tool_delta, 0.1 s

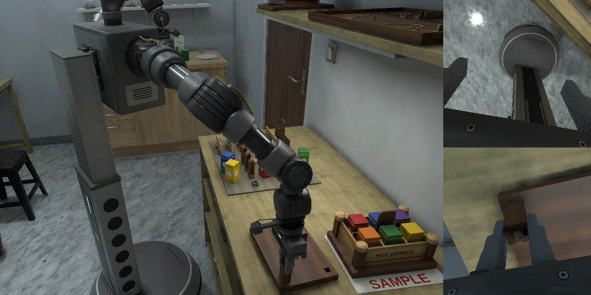R 156 687 640, 0 100 0, -25 0 97, 23. L -271 350 1547, 0 100 0, 61 0 -79, 110. Base. Camera 770, -1 46 89, 100 2 0

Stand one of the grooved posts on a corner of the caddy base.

R500500501500500500515 L500501500 B500500500
